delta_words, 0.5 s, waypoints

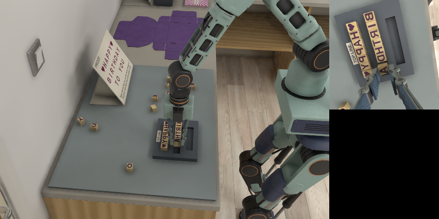R 52 918 899, 0 100 0, 100 0 -9, 23. Base. Camera 1793, 1 65 76, 100 -1 0

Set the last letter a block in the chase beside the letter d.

R down 11 away 3 tipaway 0 close 9 B500500500
